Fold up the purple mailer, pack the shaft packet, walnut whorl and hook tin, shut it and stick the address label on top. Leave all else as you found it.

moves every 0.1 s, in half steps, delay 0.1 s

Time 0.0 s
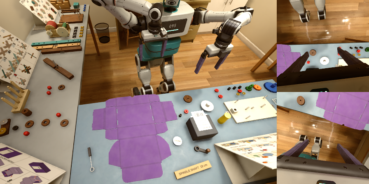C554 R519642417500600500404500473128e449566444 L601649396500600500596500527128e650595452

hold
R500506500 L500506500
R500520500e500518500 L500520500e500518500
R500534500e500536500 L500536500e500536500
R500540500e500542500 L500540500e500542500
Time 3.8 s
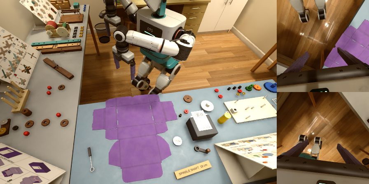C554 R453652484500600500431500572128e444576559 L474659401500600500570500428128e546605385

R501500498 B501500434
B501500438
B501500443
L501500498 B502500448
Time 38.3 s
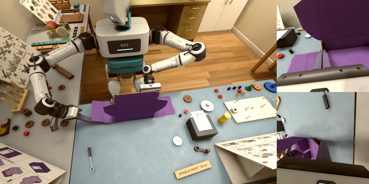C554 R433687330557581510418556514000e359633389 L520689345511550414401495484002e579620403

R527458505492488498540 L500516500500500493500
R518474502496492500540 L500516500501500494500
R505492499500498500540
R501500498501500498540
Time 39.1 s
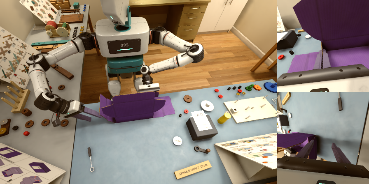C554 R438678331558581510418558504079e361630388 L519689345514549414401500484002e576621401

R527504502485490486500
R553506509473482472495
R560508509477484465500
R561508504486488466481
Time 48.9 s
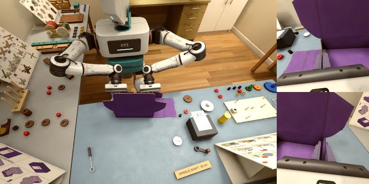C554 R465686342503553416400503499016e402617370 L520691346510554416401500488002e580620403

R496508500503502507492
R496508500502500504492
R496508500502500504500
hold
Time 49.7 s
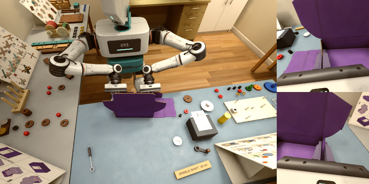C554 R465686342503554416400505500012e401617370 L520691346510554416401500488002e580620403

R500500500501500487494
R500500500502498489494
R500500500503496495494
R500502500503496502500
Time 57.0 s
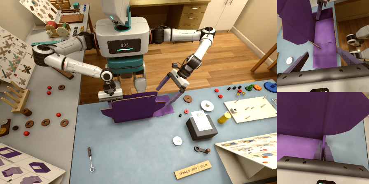C554 R463689336508586450401500483009e386607377 L535676365443578473476516596128e608622449

L480550506497526505500
R500500500501500498500 L464552494
L467542492
L477526488498492499460
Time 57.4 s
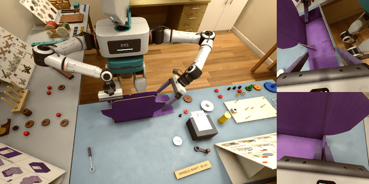C554 R463689336509587451401500483009e386607377 L531687366436575483493517598128e607626445

L484510481498482499460
L487502476500480500460
L487498471
L486498473
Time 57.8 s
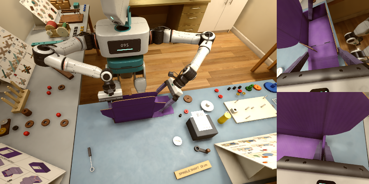C554 R462689335508586450401500484009e386607377 L527689362439575476483517597123e607626442

L483498482497498501460
L483498490497498501467
hold
L497498493
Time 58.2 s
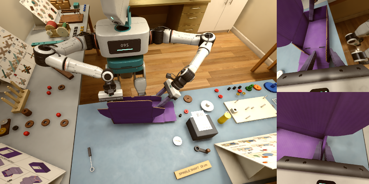C554 R462689335506586449401500487012e387607377 L523689360439576477484516597059e605626438

hold
L493498493497498501514
L478498489
L462498486497498501532e487488471
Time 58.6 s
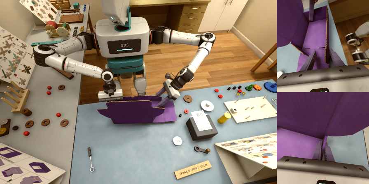C554 R462689335506586450401500487012e387607377 L522689359439576477483517597061e605626437

L453498485e482484463
L454496483497498501513
L459498487
L466500491
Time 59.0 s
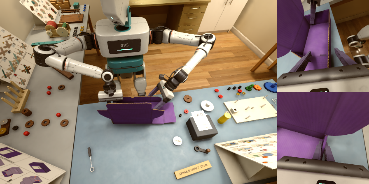C554 R461689335505587450401499488012e387607377 L513689357439576476482517597104e602623430

L469500490
L476502493500502500505
hold
R509496508
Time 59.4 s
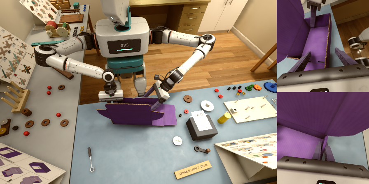C554 R462690335504587450401498489014e388607377 L507689356439575475482518597108e599621426

hold
L522500502502502501472
L564494511
L597490515493514496460
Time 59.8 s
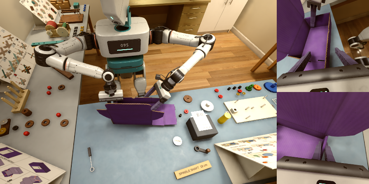C554 R462690335505587450401498488013e388607377 L511688356439575475483518597108e600622427

L609486513478538486460
L611486507468560480460e515510540
L613490499461570479460e509506524
L611496488459574479460e501504503
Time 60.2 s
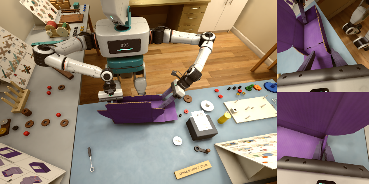C554 R463689335508586450401501486013e387607377 L534686359440577480516536592069e606626440

Re498496503 L609508475458576481460
L596512470461570483460
L572514474471554487460
L552514485482532491490
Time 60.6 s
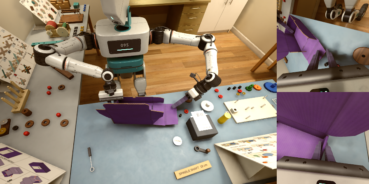C554 R463689336506587451401500487015e388606377 L555687354440579488562555556023e605627437

L525506494494512494491
hold
hold
hold
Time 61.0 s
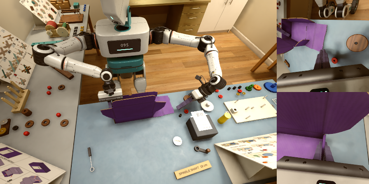C554 R463689336509587451402500483009e386606378 L560688352442581489569556547009e604628434

L500500500500500500492
hold
hold
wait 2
R502498501
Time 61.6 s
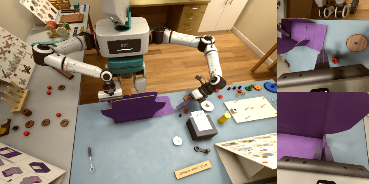C554 R463689336509587451401500483009e386606377 L560688352442581489569556547000e604628434

hold
hold
hold
L487482511514480504540
L471464520525460508540
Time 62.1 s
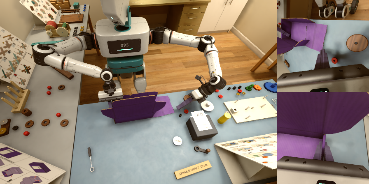C554 R463689336509587451401500483009e386606377 L560688352442581489569556547000e604628434

R499498502 L461464525529454511540
L454474528532452513540
L450488532534450514540
L445498532534450514540
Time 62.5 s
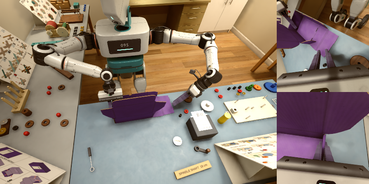C554 R463689336509587451401500483009e386606378 L552681358440579487544546577032e606626440

L444502534533452515540
L445502532531454514540
L456500527526462511537
L470500519520472510500
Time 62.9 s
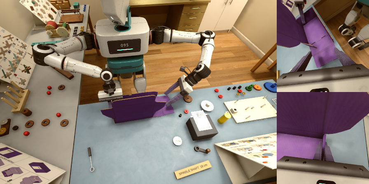C554 R463689336509587451401500483009e386606378 L539681365438576483507526596111e608627446

L485500509510486506500
L495500504
hold
hold
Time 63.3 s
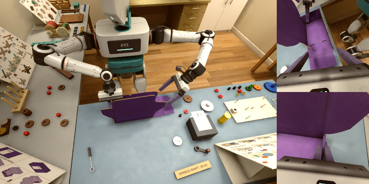C554 R463689336509587451401500483009e386606378 L535681368437575482493518598128e608627448

L490514494
L477530488e494496475
L472534488500498500500e492492471
L473530486500496500460e495498478
